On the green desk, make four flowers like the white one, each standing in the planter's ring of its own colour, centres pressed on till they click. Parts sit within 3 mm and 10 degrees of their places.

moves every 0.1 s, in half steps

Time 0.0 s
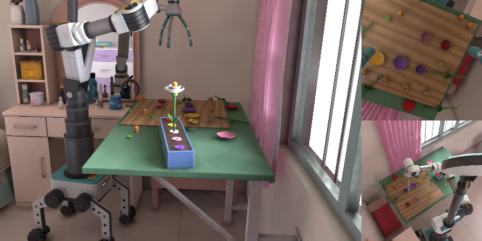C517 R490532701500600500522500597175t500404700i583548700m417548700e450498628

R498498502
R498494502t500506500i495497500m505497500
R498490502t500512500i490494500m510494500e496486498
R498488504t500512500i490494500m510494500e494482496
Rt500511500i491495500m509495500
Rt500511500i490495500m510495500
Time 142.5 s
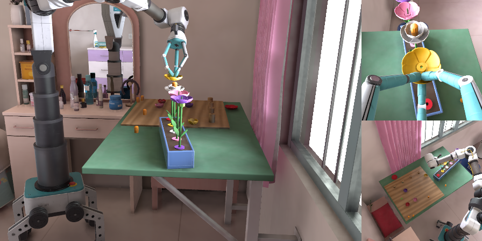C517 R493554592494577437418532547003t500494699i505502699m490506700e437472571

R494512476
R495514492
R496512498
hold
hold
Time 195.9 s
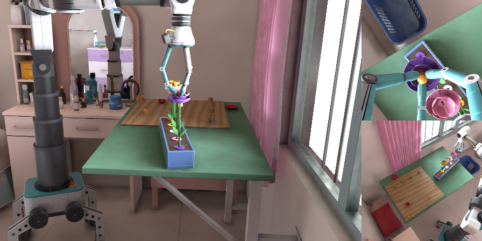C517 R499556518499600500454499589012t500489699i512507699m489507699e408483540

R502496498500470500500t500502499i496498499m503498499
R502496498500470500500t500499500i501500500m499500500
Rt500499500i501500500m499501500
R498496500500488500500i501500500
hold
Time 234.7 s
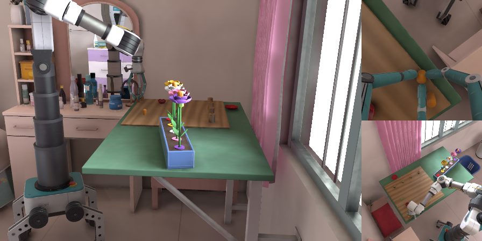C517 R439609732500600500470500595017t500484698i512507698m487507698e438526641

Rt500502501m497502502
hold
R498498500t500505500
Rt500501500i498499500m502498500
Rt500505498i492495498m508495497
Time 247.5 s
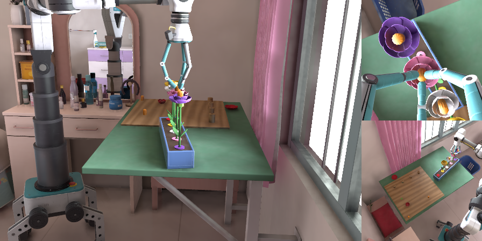C517 R497554538498600503441496581012t500487700i510506700m489506700e405484538

R496502502
R496496502
R496496500
hold
Rm500499500
Ri499500499
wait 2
R496496504i499499500
R496496506
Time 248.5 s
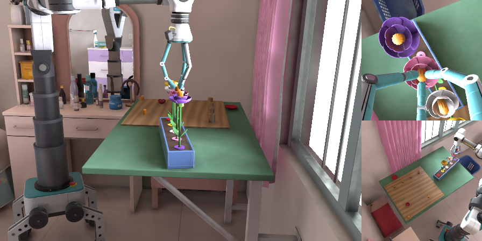C517 R497554538498600503441496581013t500487700i511507700m488506699e405484538

R495498508
R495498510m501500500
hold
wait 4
R494496500
hold
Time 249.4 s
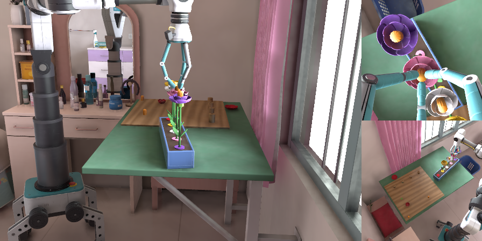C517 R497554539498600503441496581013t500487700i511506700m489506700e405484538

Rm501500500
Ri499500499
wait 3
Ri500500501
hold
R498494502
hold
hold
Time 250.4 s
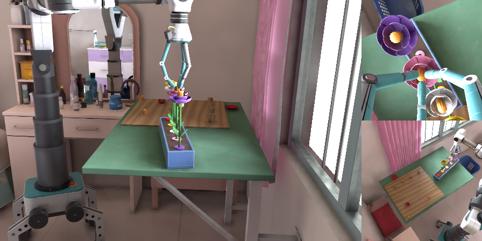C517 R497553539498600503441496581012t500487700i511506700m489506700e405484538

hold
R496494502
hold
hold
hold
R496494502
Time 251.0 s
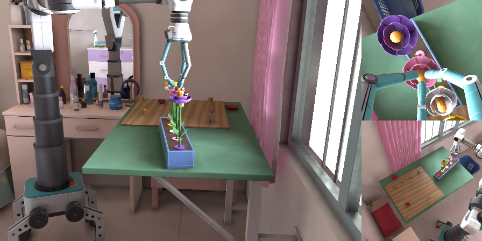C517 R497553539498600503441496581012t500487700i511506700m489506700e405484538

hold
R496492500
R496490500
R496488500
R496488502
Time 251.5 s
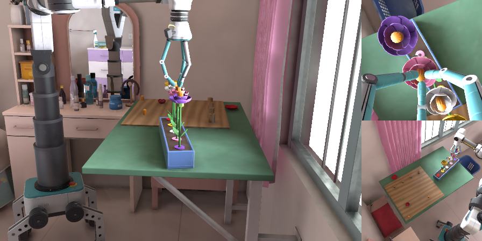C517 R497552539498600503441496581012t500487700i511506700m489506700e405483538

hold
hold
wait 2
R500496504498500498500t500495500i504502500m495502500
R500498506496500496500
R500498506494500494500m496502500
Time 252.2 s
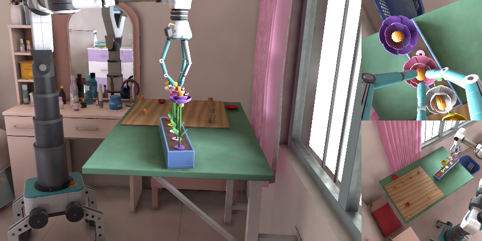C517 R497551539499600502441497581019t500483700i513508700m486508700e404483538

R498500504496500496500
R498504502
R498508500
R498512500
R496512502
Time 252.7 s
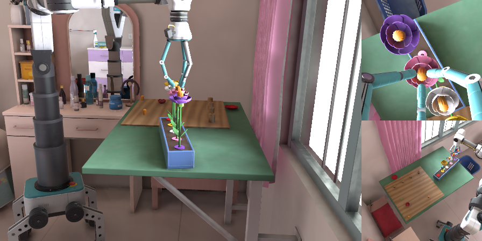C517 R498553539500600501441500581022t500482700i514508700m485508700e404483538

R496512502
R496510502
R496506502
hold
hold
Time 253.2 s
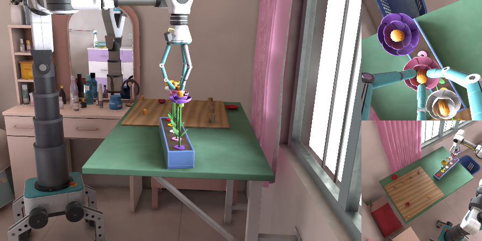C517 R497555539500600501441500581022t500482700i514508700m485508700e404484538

R498498500
R500496500
hold
R500496502
hold
hold
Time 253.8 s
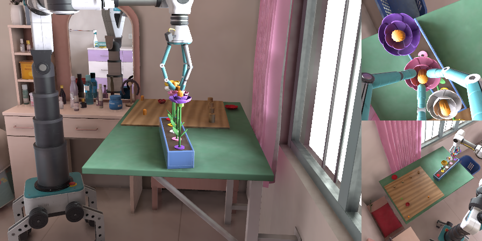C517 R498555539500600501441500581022t500482700i514508700m485508700e404484538

R498496500
hold
R500496500
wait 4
R494498500
hold
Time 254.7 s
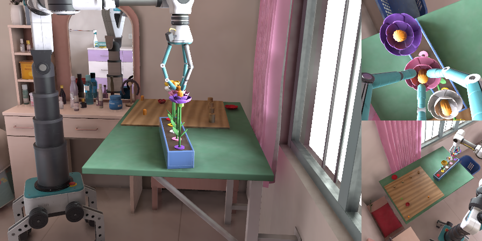C517 R498555538500600501441500581022t500482700i515509700m485508700e405484538

R490498501
hold
R490496503
R490496503
R490496503
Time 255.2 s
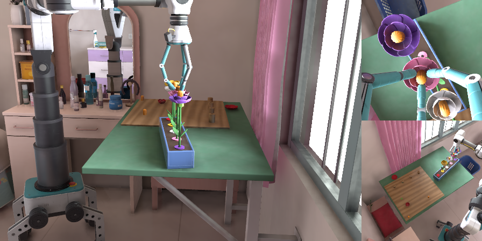C517 R497555538500600500441500581022t500482700i515508700m485508700e404484537

R490496501
hold
R492496501
hold
hold
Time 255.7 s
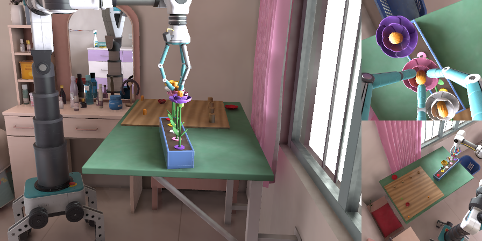C517 R496555538500600500441500581022t500482700i515508700m485508700e403483537

R494496502
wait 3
R496498502
R494498502
hold
hold
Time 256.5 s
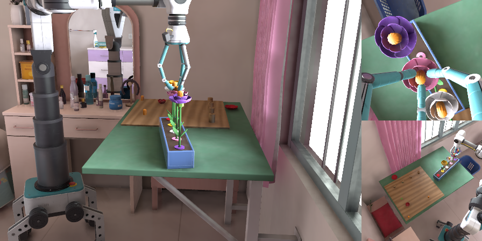C517 R496555538500600501441500581022t500482700i515508700m485508700e402483537

R494496502
hold
R496496502
R498496502
hold
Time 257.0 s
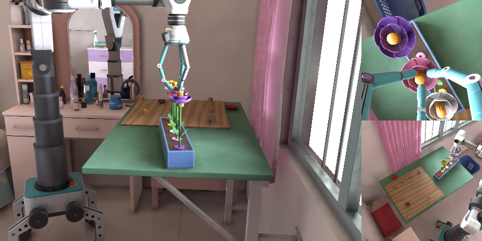C517 R496555538500600501441500581022t500482700i515508700m485508700e402483537

R500496502
hold
hold
hold
R498498502
hold
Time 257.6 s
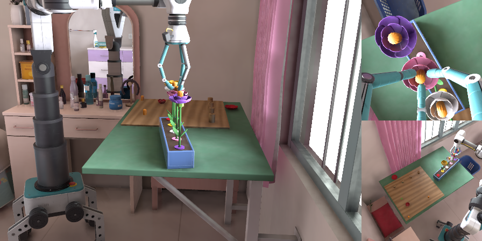C517 R496555538500600501441500581022t500482700i515508700m485508700e402483537

R498498504
R498496504
R498496504
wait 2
Rt500498500i503501500m498501500
Rt500496500i504502500m497502500
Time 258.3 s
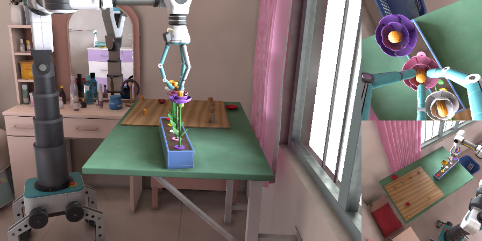C517 R496555539500600501441500581023t500482700i515509700m485509700e403483537

Rm497502500
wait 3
Rm499501500
R496494502i501501499
R496490502
R498486502i501501500
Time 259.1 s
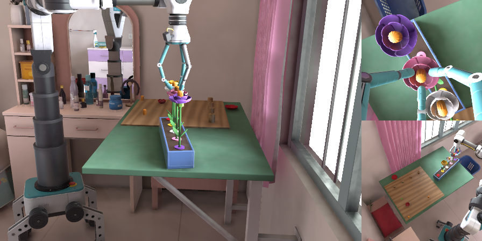C517 R496555539500600501441500581030t500479700i518511699m482511699e403483537

R498482502
R498480502
R496480502
hold
hold
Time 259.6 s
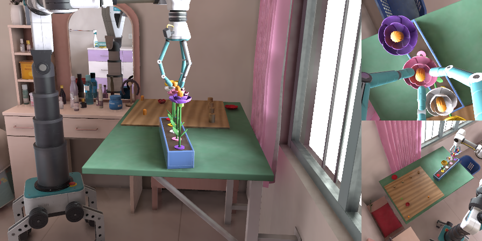C517 R497552539500600501441500581031t500479700i519511700m481511699e403483537

hold
hold
R500502502498500500500
R504508502t500503500i498499500m502499500
R504514502t500505500i496497500m504497500
R502516502t500505500i496497500
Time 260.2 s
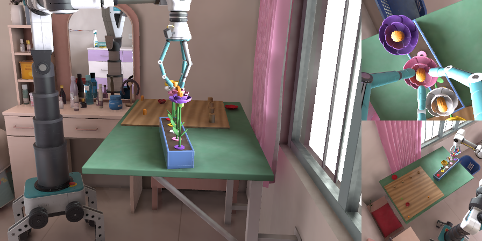C517 R497553539500600500441500581028t500480700i518511700m482510699e404484538

R498512500t500502499i497498499m503498499
R496506500500500500500t500506498i492496497m508496497
R494500498t500501500i499500500m501500500
R494498498t500499501
Rt500500501i499499500m501499500
